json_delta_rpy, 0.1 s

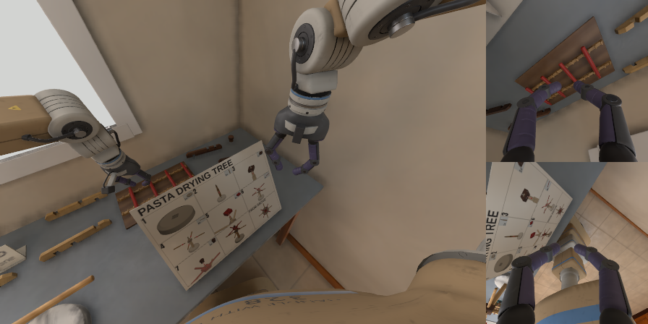R 308 -198 336, 0 0 -100, -61 -79 0, 22, tips 0 -19 146, 0 19 146. L 525 220 162, 23 3 -97, 20 98 8, 19, tips 0 19 146, 0 -17 147. Base. Camera 98 -24 612, 67 -21 -72, -29 -96 0

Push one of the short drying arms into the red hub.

{"right": {"grip": 0.18}, "left": {"position": {"x": 9.8, "y": 15.4, "z": -19.0}, "rotation": {"roll": -0.8, "pitch": -1.5, "yaw": 6.0}, "grip": 0.16}}
